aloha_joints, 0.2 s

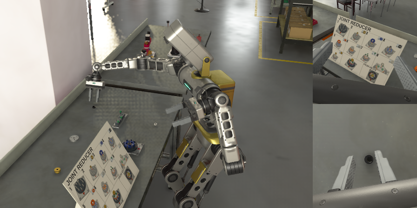R joints 70 59 -69 51 -76 77 -71, 538 -463 879, 23 36 -90, 85 -53 1, 36. L joints 17 58 53 143 -101 96 18, 341 358 1210, 95 -11 -29, -14 -98 -10, 110. Torso joints 386. Base. Camera 791 1441 1951, -29 -82 -50, -95 32 2
[0.289, 1.012, 0.923, 2.488, -1.761, 1.680, 0.306, 1.00, 1.217, 1.038, -1.197, 0.891, -1.330, 1.346, -1.247, 0.33, 0.386, 0.000, 0.000, 0.000]

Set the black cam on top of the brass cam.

[0.288, 1.012, 0.924, 2.488, -1.761, 1.680, 0.306, 1.00, 1.202, 1.039, -1.195, 0.883, -1.325, 1.322, -1.226, 0.33, 0.386, 0.000, 0.000, 0.000]
